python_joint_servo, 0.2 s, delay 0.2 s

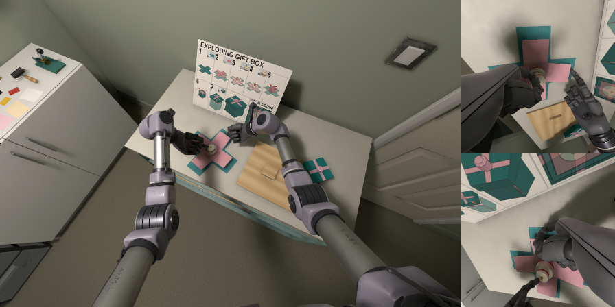R joints 32 3 46 -135 68 -106, 616 -49 70, 13 96 -23, 22 -26 -94, 0, tips 32 78 95, 26 110 121, 5 40 64, -11 37 59, -27 37 55. L joints 36 -7 62 38 -103 87, 555 29 112, -24 -96 -17, -4 -17 99, 0, tips 33 -78 94, 26 -109 122, 5 -40 64, -11 -37 59, -27 -36 54. Torso joints 676. Base. Head -10 68. Camera 216 -10 804, 37 -7 -93, -17 -98 0
right.servo_j([0.554, 0.055, 0.807, -2.357, 1.194, -1.847])
right.gripper.move(0.000)
right.move_thumb(0.032, 0.078, 0.095)
right.move_index(0.026, 0.110, 0.121)
right.move_middle(0.005, 0.040, 0.064)
right.move_ring(-0.011, 0.037, 0.059)
right.move_little(-0.027, 0.037, 0.055)
left.servo_j([0.626, -0.129, 1.076, 0.655, -1.791, 1.527])
left.gripper.move(0.000)
left.move_thumb(0.033, -0.078, 0.094)
left.move_index(0.026, -0.109, 0.122)
left.move_middle(0.005, -0.040, 0.064)
left.move_ring(-0.011, -0.037, 0.059)
left.move_little(-0.027, -0.036, 0.054)
torso.move(0.676)
base.move(0.000, 0.000, 0.000)
head.move(-0.175, 1.186)

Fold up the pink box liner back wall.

right.servo_j([0.494, 0.038, 0.911, -2.383, 1.217, -1.804])
right.move_thumb(0.033, 0.078, 0.095)
right.move_index(0.027, 0.111, 0.121)
right.move_little(-0.027, 0.037, 0.054)
left.servo_j([0.623, -0.126, 1.062, 0.654, -1.779, 1.516])
left.move_thumb(0.034, -0.078, 0.095)
left.move_index(0.026, -0.110, 0.121)
left.move_ring(-0.011, -0.037, 0.058)
